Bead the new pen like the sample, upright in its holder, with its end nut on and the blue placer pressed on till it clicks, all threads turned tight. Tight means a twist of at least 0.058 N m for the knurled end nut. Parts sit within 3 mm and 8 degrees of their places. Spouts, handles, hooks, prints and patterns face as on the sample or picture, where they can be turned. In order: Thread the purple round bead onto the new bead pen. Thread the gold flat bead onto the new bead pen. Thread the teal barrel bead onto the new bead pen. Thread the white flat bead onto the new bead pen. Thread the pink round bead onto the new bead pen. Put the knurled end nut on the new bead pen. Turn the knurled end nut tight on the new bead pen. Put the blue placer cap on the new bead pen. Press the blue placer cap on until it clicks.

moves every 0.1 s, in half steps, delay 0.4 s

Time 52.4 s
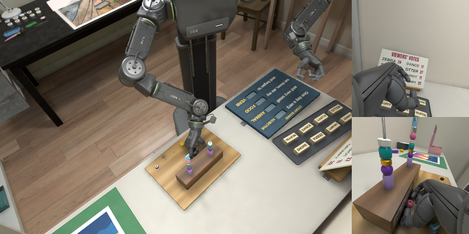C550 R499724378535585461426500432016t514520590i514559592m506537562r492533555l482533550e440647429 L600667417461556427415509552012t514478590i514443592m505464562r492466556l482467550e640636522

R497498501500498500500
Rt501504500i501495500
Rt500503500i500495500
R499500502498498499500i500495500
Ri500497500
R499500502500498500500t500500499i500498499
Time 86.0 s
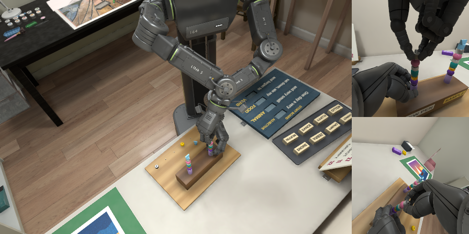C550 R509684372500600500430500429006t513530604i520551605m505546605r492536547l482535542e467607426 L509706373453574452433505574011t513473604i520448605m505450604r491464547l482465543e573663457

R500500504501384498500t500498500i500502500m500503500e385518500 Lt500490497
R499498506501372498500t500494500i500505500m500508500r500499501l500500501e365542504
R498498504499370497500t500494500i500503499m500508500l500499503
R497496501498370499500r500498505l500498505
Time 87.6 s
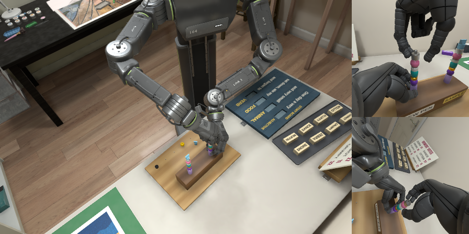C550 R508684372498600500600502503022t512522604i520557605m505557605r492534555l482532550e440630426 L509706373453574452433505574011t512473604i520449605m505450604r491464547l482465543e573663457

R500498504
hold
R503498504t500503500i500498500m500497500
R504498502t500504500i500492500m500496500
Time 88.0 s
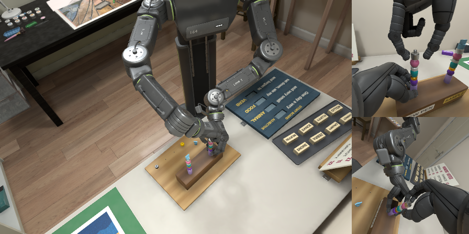C550 R508684372501600501592499538022t512522604i520557605m505557605r492534556l482532550e450632424 L509706373453574452433505574011t512473604i520449605m505450604r491464547l482465543e573663457

R505498503499502502500i500497500
Rt500503500i500496500m500496500
Rt500503500i500497500m500496500
R501498503500502500500t500503500m500496500
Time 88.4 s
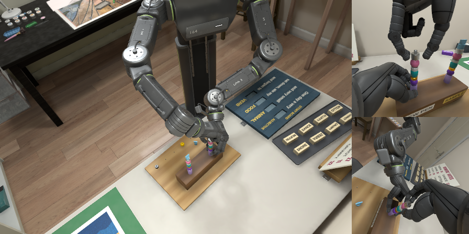C550 R508684372500600500592499538018t513524604i520554605m505555605r492534556l482532550e450632424 L509706373453574452433505574011t512473604i520449605m505450604r491464547l482465543e573663457

R501498503500514500500t500501500i500501500m500501500
R501498503500554500500t501508498i499497499m500497499r500500499l500500499e444488511
R500498504499594502500t502515495i499493498m500494497r500500497l501500498
R499498506498620499500t502516494i499492497m500492497e406452526 Le498498499
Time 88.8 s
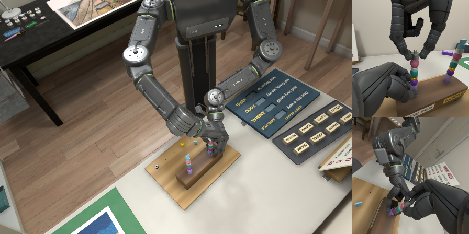C550 R509684372500600500593500537010t513527604i520550605m505550605r492534556l482532550e451632424 L509706373453574452433505574011t512473604i520449605m505450604r491464547l482465543e573663457

R501496507498626499500t502516493i499491496m499492496l501500498
R504496506497620496500r500500498l500500498
R504496506498610495500i498492497r500500498l500500498
R505496507500606496500r500500498l500500498e509442504
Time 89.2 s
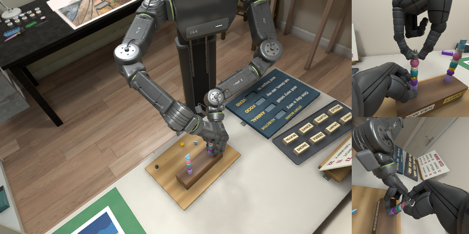C550 R508685372498600500600502494007t513530604i520549605m505550604r492534553l483532548e438628426 L509706373453574452433505574011t512473604i520449605m505450604r491464547l482465543e573663457

R504496506501606498500r500500498l500501498e520476496
R503496504498612499500
R502496501498620499500r499500498l500501498
R504496500498626499500e572500479
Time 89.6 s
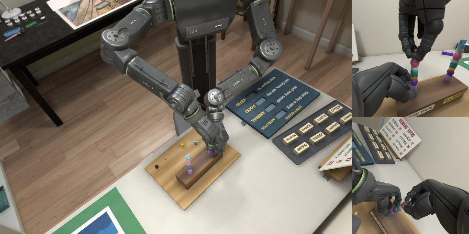C550 R508685373499600500574501432005t513531603i520549604m504549604r492534551l482533546e434614429 L509706373453574452433505574011t512473604i520449605m505450604r491464547l482465543e573663457

R504496502497630501500e594492479
R504496502499632502500t501515495i498491497r500501499l500501499e618484481
R503496504499632502500e638468491
R502496505499616502500e631466500
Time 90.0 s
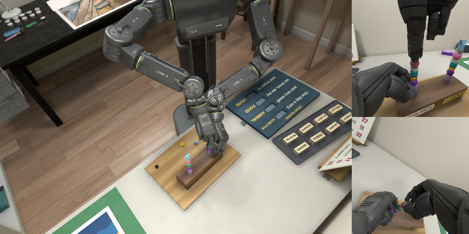C550 R509685373501600501514501401006t513531603i520549604m504549604r492534549l482534544e441614427 L509706373453574452433505574011t512473604i520449605m505450604r491464547l482465543e573663457

R502494505498576504500
R502494505499538502500t501515494r500501499
Rt501514494i499492497m501493497 Lt502489497
Rt501509497i499494498m501495498r500501499 Li499507498m500504499
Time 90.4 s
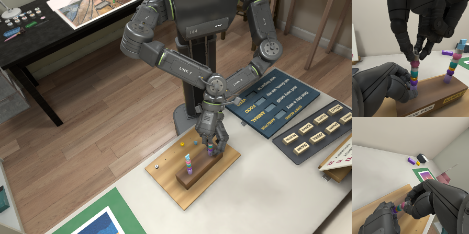C550 R509685373501600500442501418006t512531604i519549605m504549604r492535548l482535543e461609425 L509706373453574452433505574011t512473604i520449605m505450604r491464547l482465543e573663457

hold
Rt500506498i499497499m500497499e508496502 Lt502488497
R502498501t500502500i500499500m499499500
R500498500500482500500t500500499i500501500m499501500e498486504
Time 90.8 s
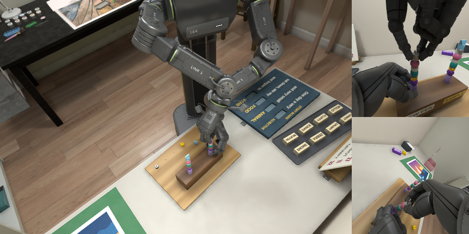C550 R509684373500600500430500429006t512530604i520549605m505549604r492535547l482535543e466608425 L509706373453574452433505574011t512473604i520449605m505450604r491464547l482465543e573663457

R499498502500442500500t500499500i500501500m500501500
R498498504502404501500t500499500i500502500m500502500e417494502
R499498506502380501500t500498500i500502500m500503500e377526501
R498498504500372500500t500495500i500505500m500505500r500499502l500500501
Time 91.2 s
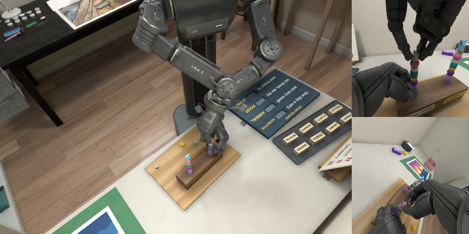C550 R509685373500600500434500425009t512529604i520550605m504550605r492536547l482535543e467607426 L509706373453574452433505574011t513473604i520449605m505450604r491464547l482465543e573663457

R497498501499368497500m501505500r500499503l500499502
R499498502499370497500t500496500m501503500r500499506l500498505e402538515
R498498504499374497500r500499505
R499498502499382497500i500501500r500500503
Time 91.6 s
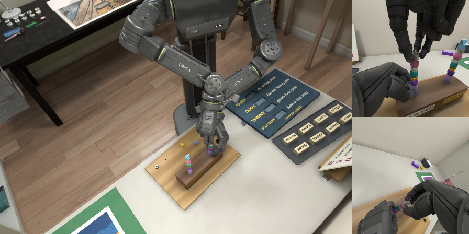C550 R509685373499600501497501400017t512525604i520554605m504555605r492535548l482535543e450608426 L509706373453574452433505574011t513473605i520449605m505450604r491464547l482465543e573663457

R498496499497388496500r500500502
R501496498497392496500r500500502l501500501e487558496
R501496498499390497500l501500501
R503498499499382497500l500500501
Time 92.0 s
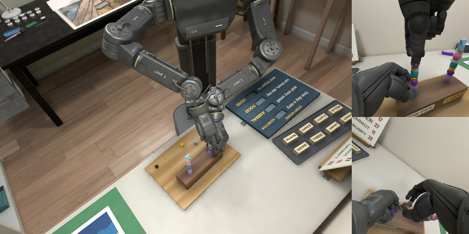C550 R509685373499600502558502419021t512523604i520556605m505557605r492534553l482533548e436613429 L509706373453574452433505574011t513473605i520449605m505450604r491464547l482465543e573663457

R502498501501374498500r500500501l500500501
R501500503499368497500l500500501e600556472
R502498505500390496500
R504496506500432496500
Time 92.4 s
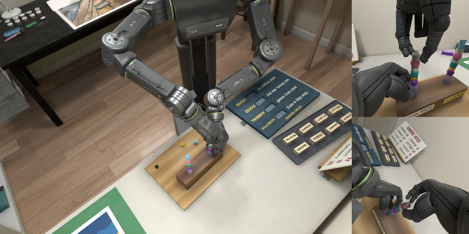C550 R508684372498600500596502471022t512522604i520557605m505557605r492534555l482533549e435624428 L509706373453574452433505574011t513473605i520449605m505450604r491464547l482465543e573663457

hold
hold
hold
hold
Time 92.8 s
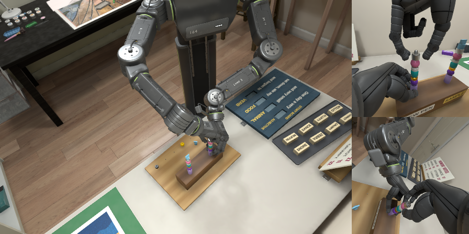C550 R509684372501600500594499535022t512522604i520557605m505557605r492534556l482533550e449631424 L509706373453574452433505574011t513473605i520449605m505450604r491464547l482465543e573663457

R502500501t501504500i500495500m500496500
R500500500499502502500
Ri500495500m500496500
Rt500503500i500495500m500496500
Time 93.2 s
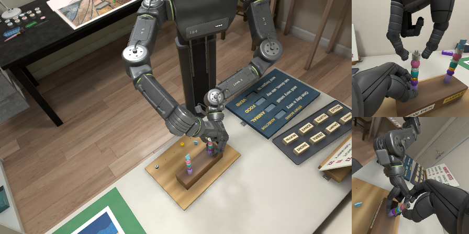C550 R509684373501600500592499538021t512522604i520557605m505556605r492534556l482533550e450631424 L509706373453574452433505574011t513473605i520449605m505450604r491464547l482465543e573663457

R501498503500502500500m500496500
R501498503500510500500t500503500
R501498503500544500500t500502499m500499499
R498498504499584502500t501510497i499495498m500496498r500500498l500500499e415476519
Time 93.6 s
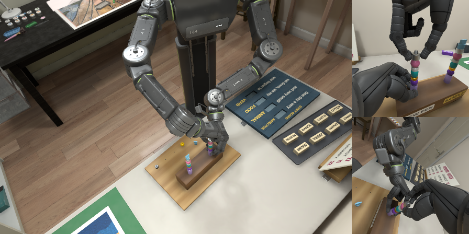C550 R508684372500600500593500537011t513527604i520550605m505551605r492534556l482533550e450631424 L509706373453574452433505574011t513473604i520449605m505450604r491464547l482465543e573663457

R500498504499616502500t502517494i498491497m499493497l501500498
R499496506498626499500t502518493i498490496m499492496r500500497e424436524
R504496506499620497500i498490496m499491496l501501498
R504496506498610495500t503517493i498490496r500500498l501500498
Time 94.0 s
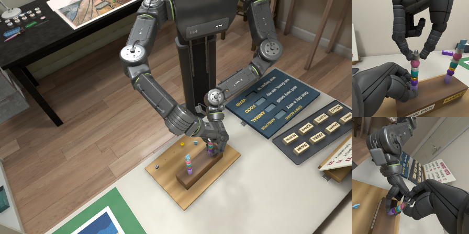C550 R508685372499600500599501516009t512528604i520549605m505550605r492534555l482533550e444630425 L509706373453574452433505574011t513473605i520449605m505450604r491464547l482465543e573663457

R504496506499604497500r500500498l500500498e508432506
R503496508501604498500r500500498l500500498e516466499
R505496504499608497500
R504496502498618499500t503516494r500500498l500500498
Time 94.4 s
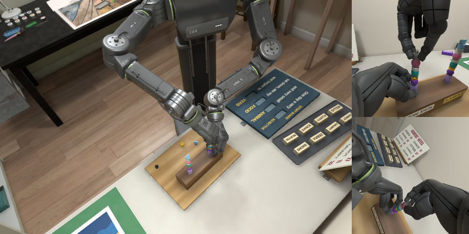C550 R508685372499600500585501447005t512530603i520548605m504549604r492534552l483533547e434618429 L509706373453574452433505574011t513473604i520449605m505450604r491464547l482465543e573663457

R503496499497624501500
R503496499497630501500e588496478
R504496502497632501500t503515495m500493497r500501498l500501499e609486481
R503496504499632502500t503514495i498491497e632472488
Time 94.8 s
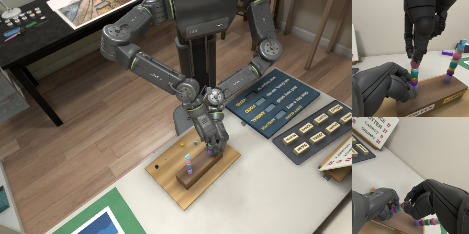C550 R508685373500600501538501407005t512530603i520548605m504548604r492534550l482533545e437613428 L509706373453574452433505574011t512473605i520449605m505450604r491464547l482465543e573663457

R503496504499626502500e640466499
R503494504499590502500t503513495i498492497m501494497r499501499l500501500
Rt503512496m501495498e563488503
R500496504t503511496i498493497
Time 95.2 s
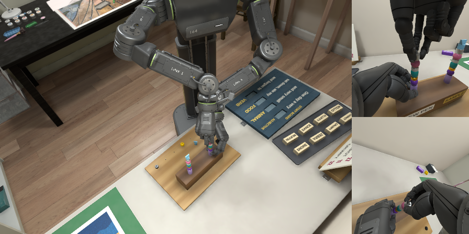C550 R509685372501600500454501411005t512530604i520548605m504548604r492535548l482534543e453611425 L509706373453574452433505574011t513473605i520449605m505450604r491464547l482465543e573663457

Rr500501499
Rt502510497
Rt501508497i499494498m500496498
Rt500503499i500498499m500499499
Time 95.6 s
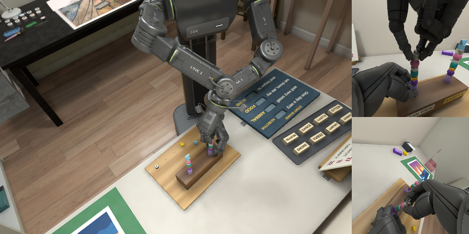C550 R509685372500600499430500428006t512529604i520548605m505549605r491535547l482535543e466607425 L509706373453574452433505574011t513473605i520449605m505450604r491464547l482465543e573663457

R501498503500492500500t500499500i500501500m500501500r500499500e504494502
R499498502500456500500i500502500m500501500e476482504
R499498502500416500500t500498500i499502500m500502500e434486504
R500498504502384501500t500498500i500502500m500503500e386516501
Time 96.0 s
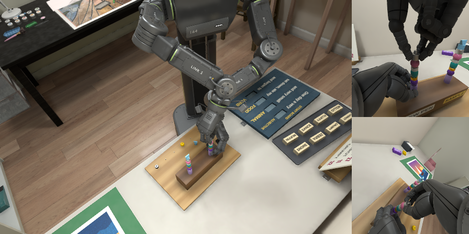C550 R509685373500600500430500429007t512529604i521548605m506549605r492536547l482535543e467607425 L509706373453574452433505574011t513473605i520449605m505450604r491464547l482465543e573663457

R498498504500372500500t500495500i500506500m500507500r500500501l500500501e372534503
R498498504500368500500t500495500r500500503l500499503e374546508
R496498503498370499500t500497500r500499503
R498498504499374497500i499502500r500499506l501499504
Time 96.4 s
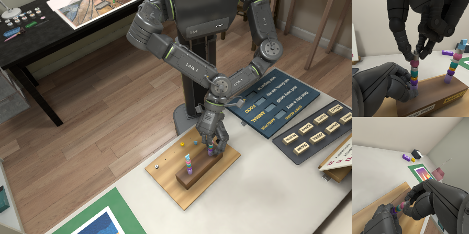C550 R509685373500600501463500407012t512526604i520551605m506551605r492535547l482535543e458605426 L509706373453574452433505574011t513473605i520449605m505450604r491464547l482465543e573663457

R499498502499380497500r500499504
R500496500499386497500r500500504l500499503
R501496498499392497500l500499502
R501496498499392497500
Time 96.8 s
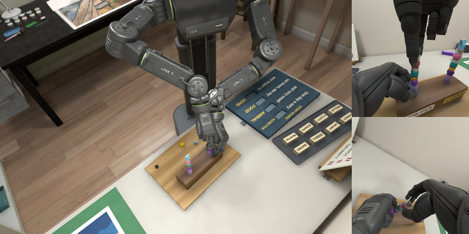C550 R509685373499600501546502411022t512522604i520557605m506557605r492534552l482533547e439611428 L509706373453574452433505574011t513473605i520449605m505450604r491464547l482465543e573663457

R500498500499384497500r500500501
R502498501500376496500e555572478
R503498504500370496500
R505496504500380496500
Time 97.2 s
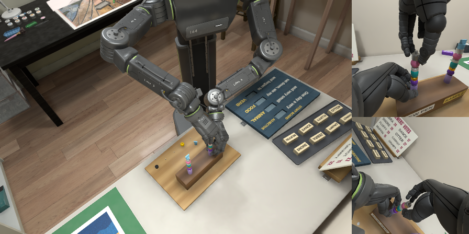C550 R508685372498600501591502458022t512522604i520557605m506557605r492534555l482532550e434619429 L509706373453574452433505574011t513473605i520449605m505450604r491464547l482465543e573663457

R504498506499418497500
hold
hold
hold
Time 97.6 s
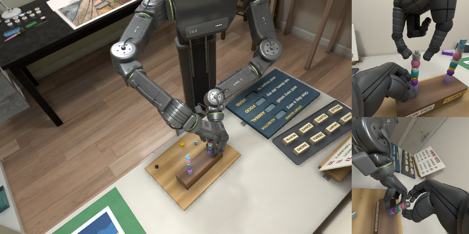C550 R508684372500600500598500521022t512522604i520557605m506557605r492534555l482532550e445630425 L509706373453574452433505574011t513473605i520449605m505450604r491464547l482465543e573663457

hold
R502498501t500502500i500496500m500497500
R500500500t500503500i500495500m500496500
R500500500500502500500t500503501i500495500m500496501
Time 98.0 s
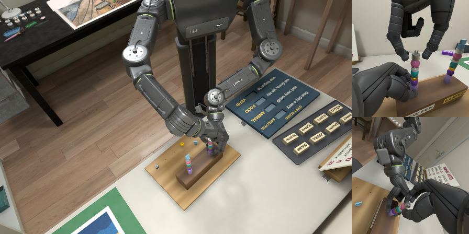C550 R508684372501600500592500538022t512522604i520557605m506557605r492534555l482532550e450631424 L509706373453574452433505574011t513473605i520449605m505450604r491464547l482465543e573663457

Rt500503501i500495500m500496501
R501498503500502500500t500503500i500496500m500495500
R500498504500510500500t500502500i500499500m500498500
R500498504499546502500t501508498i500496499m500496498r500500499
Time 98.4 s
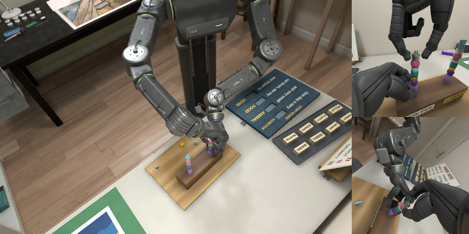C550 R508685372500600500593500538015t512525604i520552605m506553605r492534555l482532550e451632424 L509706373453574452433505574011t513473605i520449605m505450604r491464547l482465543e573663457

R500498504499586502500t501513496i499493498m499494497r500500497l501501498e417478516
R500498504500616500500t502515495i499492497m499493497
R499498506499626497500t502515494i498491496m499494497e428438521
R502496505499620497500t503516494i498491496m500494497r500500498l500500498
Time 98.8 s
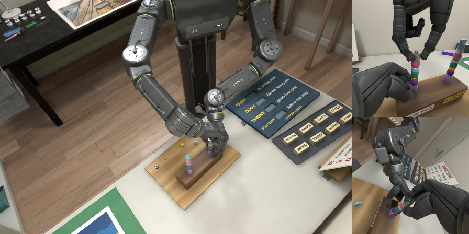C550 R508685372500600500595500530010t512527605i520550606m506550605r492534555l482532550e448631424 L509706373453574452433505574011t513473605i520449605m505450604r491464547l482465543e573663457

R504496506499610497500t503517494i498490497m500493497r500500498
R503496508499604497500t504518493i498489496m500492497r500500498l500500498e511430505
R504496506501604498500t504517493m500493497r500500498l500500498e516468499
R503496504499608497500t504515494i498492496m500494497r500500498
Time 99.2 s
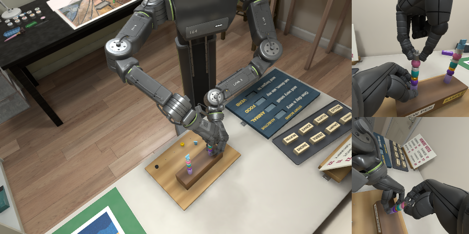C550 R508685372498600500592502461006t512530604i520549605m505548604r492534552l483533547e434622428 L509706373453574452433505574011t513473605i520449605m505450604r491464547l482465543e573663457

R502496501498616499500t503512496i498493497m500495498r500500498l500501498
R503496499496624500500t503511497m500496498r500501498
R504496500497630501500t503510497e588496478
R504498502497632501500l500501499e610490479
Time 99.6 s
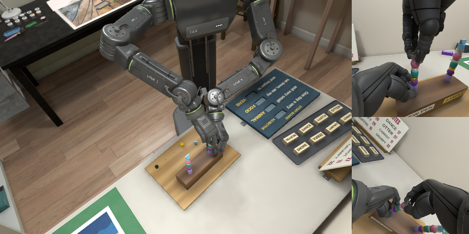C550 R508685373500600501545501411005t512530604i521549605m505548604r492534549l482533545e436613429 L509706373453574452433505574011t512473605i520449605m505450604r491464547l482465543e573663457

R503498504499632502500i498493498r499501499e632472488
R503498504499626502500t503510497m500497499e640466499
R503494504499590502500e609472504
Rr500501499
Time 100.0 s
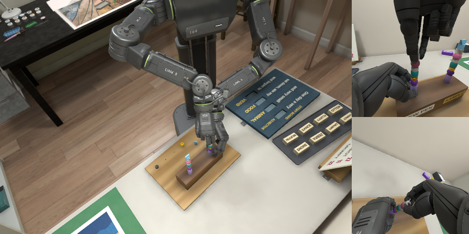C550 R508685372501600501482501402006t512529604i521549605m505548604r492535548l482534543e448612425 L509706373453574452433505574011t513473605i520449605m505450604r491464547l482465543e573663457

Rt503509497i498494498
Rt502508498m500497499
R498498504500502500500t502507498i499495498m500498499
R501498503
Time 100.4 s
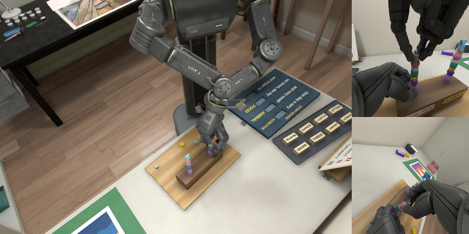C550 R509685372500600500431500428007t512529604i520549605m505548605r491536547l482535543e466607425 L509706373453574452433505574011t513473605i520449605m505450604r491464547l482465543e573663457

Rt502507498
Rt502505499i499496499m500499500
Rt501502500i499499500
R501498503500492500500t500499500i500501500m500501500
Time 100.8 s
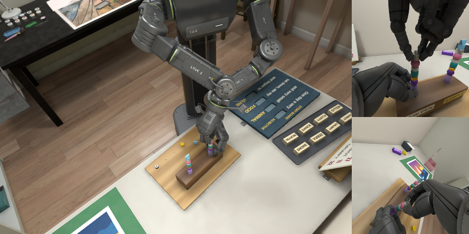C550 R509685372500600500430500429007t513529604i520549605m505548605r491536547l482535543e466607425 L509706373453574452433505574011t513473605i520449605m505450604r491464547l482465543e573663457

R499498502500456500500t500499500i500501500
R499498502500414500500t500498500i500502500m500502500 Lt500489496m500504497
R498498504500384500500t500498500i500502500m500503500e392508504
R497498505500372500500t500494500i500506500m500507500r500499501l500500501e379524506
R497498505500368500500e378544510
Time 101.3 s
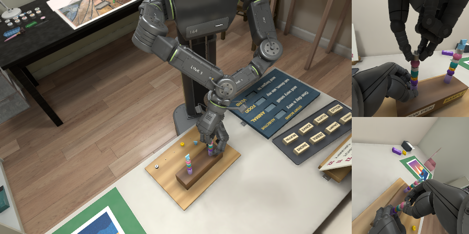C550 R509685372500600500435500424010t512527605i520551606m505549605r491536547l482535543e465607425 L509706373453574452433505574011t513473605i520449605m505450604r491464547l482465543e573663457

R499498502500370500500t500497500r500498505l500498504
R499498502498376499500r500499504l500499503
R499498502499382497500l501499505
R500496500499388497500r500500502
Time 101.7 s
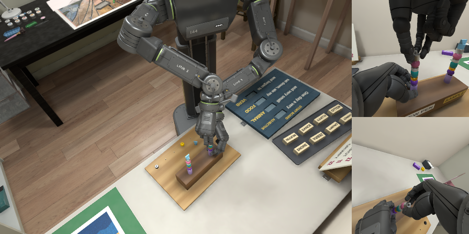C550 R508685373500600501491501400018t512523605i520555606m505554605r491536547l481535543e446609427 L509706373453574452433505574011t512473604i520449605m505450603r491464547l482465543e573663457

R501496498499392497500l501499502
R501496498499394497500r500500502l500500501e495572493
R502496501499386497500l500500501
R502496501500376496500r500500502l500500501
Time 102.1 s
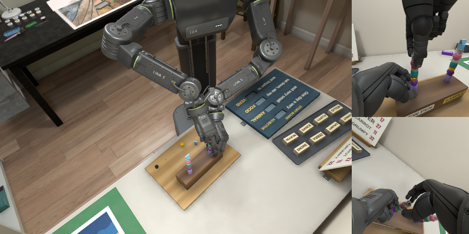C550 R508685373498600501560502420023t512522605i520557606m505557605r492534551l482533548e435614429 L509706373453574452433505574011t512473604i520449605m505450603r491464547l482465543e573663457

R503498504500370496500e586560473 Lt502489497m500504499
R503498504500378496500
R504498506499416497500r500500501
R504498506501456498500
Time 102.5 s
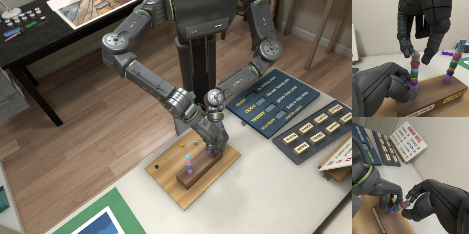C550 R508685372498600500596502473023t512522605i520557606m505557605r492534554l482533549e436626427 L509706373453574452433505574011t512473604i520449605m505450603r491464547l482465543e573663457

hold
hold
hold
R503498504t500505500i500495500m500497501
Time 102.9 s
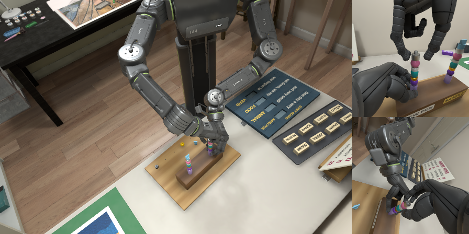C550 R508685372501600500594499535023t512522605i520557606m505557605r492534555l482533550e450631424 L509706373453574452433505574011t513473604i520449605m505450604r491464547l482465543e573663457

R504498502499502502500t500506500i500493500m500495501
Rt500506500i500493500m500495500
Rt500502499i500498499m500498499
Rt501507498i499495498m500496498r500500499
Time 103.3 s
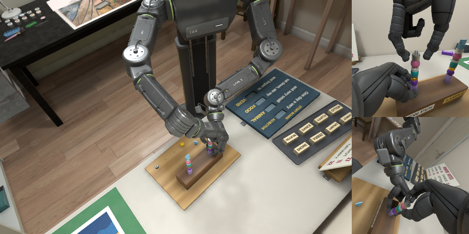C550 R508685372501600501592499538021t512522605i520556606m505556605r492534555l482533550e451631424 L509706373453574452433505574011t512473604i520449605m505450604r491464547l482465543e573663457

R502498505498510499500t502515495i498492497m499493497r500500498l500500498
R500498504497546501500t502521492i498489496m499490496l501500498
R500496504499586502500r500500498e413474520
R498496504500616500500i498489496r500500498l501501498
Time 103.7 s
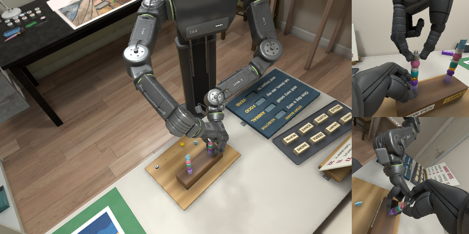C550 R508685372500600501593500537011t513528604i520550605m505551605r492534555l482533550e451631424 L509706373453574452433505574011t512473604i520449605m505450604r491464547l482465543e573663457

R500496504498626499500r500500498
R504496506499620497500r500500498l500500498e460422519
R505496507497610496500
R503496508500604496500t502516494i498491497m500493497r500500498l500500498e511430505
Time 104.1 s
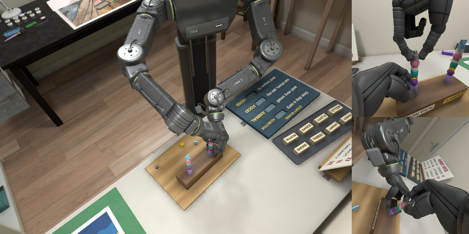C550 R508685372498600500600502507006t512530604i520549605m504549604r492534553l482533548e439628426 L509706373453574452433505574011t512473604i520449605m505450604r491464547l482465543e573663457

R501496507501604498500r500500498e516468499
R502496505501608498500t502515494r500500498l500501498
R502496501498616499500t502514495m500494497r500501498
R504496500496624500500i498492497
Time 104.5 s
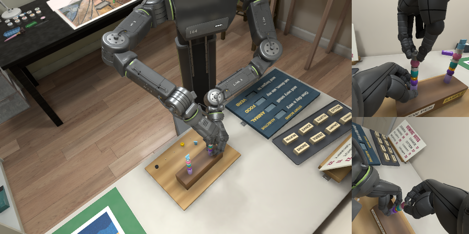C550 R508685372499600500581501441006t512530604i520549605m504549604r492534551l482533546e435614429 L509706373453574452433505574011t512473604i520449605m505450604r491464547l482465543e573663457

R504496500497630501500t502513495l500501499e588498478 Lt503488497
R504496502497632501500r500501499e610492479 Lt503490497i499505498
R503498504499632502500t501513495e632474488
R502498505499626502500e640466499
